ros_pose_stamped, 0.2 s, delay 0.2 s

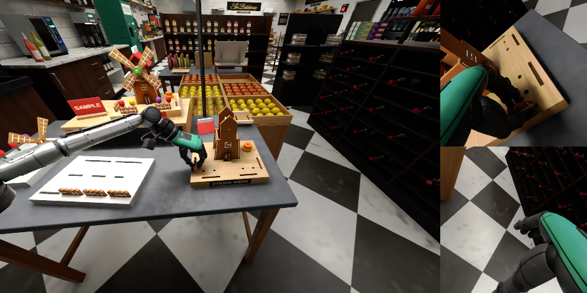R 278 -487 293, 1 0 -100, 78 -62 1, 96, tips 15 -12 123, 21 106 124, 4 106 125, -13 107 122, -28 104 102. L 551 49 55, -1 -8 -100, 0 100 -8, 11, tips 14 -32 124, 24 -58 125, 6 -57 126, -10 -43 56, -22 -41 51. Base. Head -4 30. Camera 163 -7 450, 77 -7 -63, -8 -100 1
right_pose: {position: {x: 0.2783, y: -0.4872, z: 0.2934}, orientation: {x: 0.901, y: 0.434, z: 0.002, w: 0.002}}
right_gripper: {position: 0.0960}
right_thumb: {thumb_x: 0.0149, thumb_y: -0.0120, thumb_z: 0.1231}
right_index: {index_x: 0.0211, index_y: 0.1056, index_z: 0.1242}
right_middle: {middle_x: 0.0040, middle_y: 0.1063, middle_z: 0.1253}
right_ring: {ring_x: -0.0125, ring_y: 0.1067, ring_z: 0.1216}
right_little: {little_x: -0.0282, little_y: 0.1044, little_z: 0.1022}
left_pose: {position: {x: 0.5512, y: 0.0487, z: 0.0552}, orientation: {x: 0.002, y: -0.999, z: 0.040, w: 0.005}}
left_gripper: {position: 0.0106}
left_thumb: {thumb_x: 0.0143, thumb_y: -0.0318, thumb_z: 0.1242}
left_index: {index_x: 0.0237, index_y: -0.0577, index_z: 0.1252}
left_middle: {middle_x: 0.0056, middle_y: -0.0571, middle_z: 0.1256}
left_ring: {ring_x: -0.0099, ring_y: -0.0429, ring_z: 0.0561}
left_little: {little_x: -0.0218, little_y: -0.0414, little_z: 0.0509}
base: {forward: 0.0000, left: 0.0000, turn_left: 0.000}
head: {pan: -0.078, tilt: 0.517}

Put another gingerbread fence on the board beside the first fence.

right_pose: {position: {x: 0.2782, y: -0.4873, z: 0.2934}, orientation: {x: 0.901, y: 0.434, z: 0.002, w: 0.002}}
left_pose: {position: {x: 0.5513, y: 0.0485, z: 0.0553}, orientation: {x: 0.002, y: -0.999, z: 0.040, w: 0.005}}
left_gripper: {position: 0.0153}
left_thumb: {thumb_x: 0.0153, thumb_y: -0.0318, thumb_z: 0.1242}
left_index: {index_x: 0.0237, index_y: -0.0619, index_z: 0.1252}
left_middle: {middle_x: 0.0066, middle_y: -0.0627, middle_z: 0.1256}
left_ring: {ring_x: -0.0098, ring_y: -0.0405, ring_z: 0.0638}
left_little: {little_x: -0.0208, little_y: -0.0394, little_z: 0.0559}
